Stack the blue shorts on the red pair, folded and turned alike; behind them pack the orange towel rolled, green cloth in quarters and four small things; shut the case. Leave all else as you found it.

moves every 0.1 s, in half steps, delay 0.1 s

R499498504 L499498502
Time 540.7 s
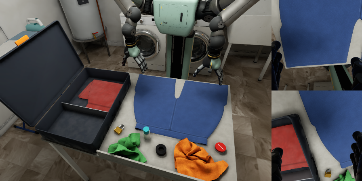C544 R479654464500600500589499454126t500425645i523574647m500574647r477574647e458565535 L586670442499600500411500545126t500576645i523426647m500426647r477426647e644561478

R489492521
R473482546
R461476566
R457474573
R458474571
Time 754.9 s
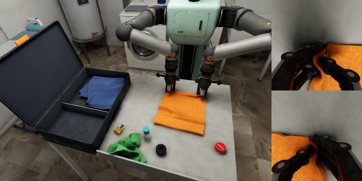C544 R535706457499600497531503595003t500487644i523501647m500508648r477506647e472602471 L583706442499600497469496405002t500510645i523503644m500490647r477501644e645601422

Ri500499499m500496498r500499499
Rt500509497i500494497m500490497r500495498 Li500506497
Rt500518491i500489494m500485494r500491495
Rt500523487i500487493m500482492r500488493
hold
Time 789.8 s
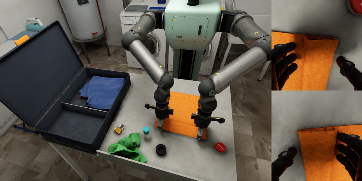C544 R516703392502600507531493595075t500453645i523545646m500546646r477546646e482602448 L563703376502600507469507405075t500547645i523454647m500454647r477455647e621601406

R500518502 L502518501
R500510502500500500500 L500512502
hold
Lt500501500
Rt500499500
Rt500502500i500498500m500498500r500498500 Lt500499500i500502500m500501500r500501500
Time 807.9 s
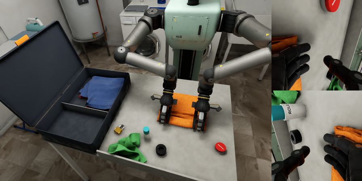C544 R517700392476566429520575563026t500478645i523522647m500521647r477521647e465629458 L562700377477566429480425437025t500522645i523479647m500479647r477479647e638605406

hold
hold
L500498502
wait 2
R496500493 L498498492
R493500481 L493498481
R492500475i500500499m500501500 L492498475
R492500475 L492498475
R492498475 L492498475
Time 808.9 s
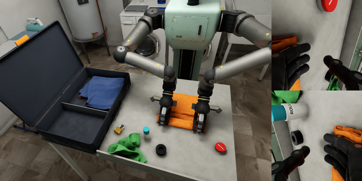C544 R516700388476566429521575563026t500478645i523521647m500521647r477521647e465628459 L561700374477566429479425437025t500522645i523479647m500479647r477479647e638604406

R492498477r500501501 L492498475
R490500476i500500501 L490498476
R490500476 L492498477
R492498475 L492498477
R492498477 L492498477
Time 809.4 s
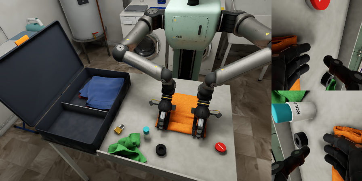C544 R514700381476566429521575563026t500478645i523521647m500521647r477522647e464626459 L559700367477566429480425437025t500522645i523479647m500479647r477479647e637604406

R493492481502500500500 L493490481502500500500
R497482486507498496500r500500499 L495482487508500498500
R499474494517500494500 L497474495519500493500
R501472504527500491500m500499500r500499499 L501474504529500491500e492470502
R502476510532500490500 L504478509532500490500e488466503
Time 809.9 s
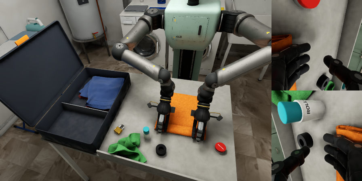C544 R512697377478571433522570568026t500478645i523521647m500522647r477522647e464623458 L557697362478571434478430432025t500522645i523479647m500479647r477479647e637601406

R502484510534500489500 L505484511534500489500e486476502
R502492508534500489500e523470484 L502490510536500489500
R500496508536500489500e526458481 L502496508536500487500
R501498510536500489500e530460480 L504498507534500487500
R501498510536500489500e536466478 L504500509536498489500e482500501
